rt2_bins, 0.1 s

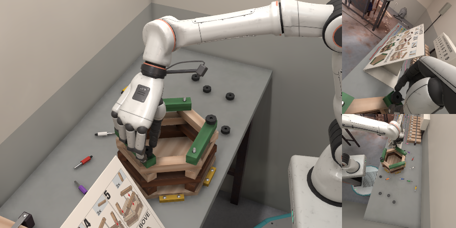R 599 121 181, 0 0 -100, 33 94 0, 19, tips 21 38 177, 27 95 178, 6 62 105, -14 57 94, -30 55 84. Base. Camera 424 879 969, 11 -75 -65, -99 -15 0

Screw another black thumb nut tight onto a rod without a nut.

0 129 128 128 128 128 127 228 128 131 128 128 125 128 128 128 128 128 128 128 128 128 128 128 128 128
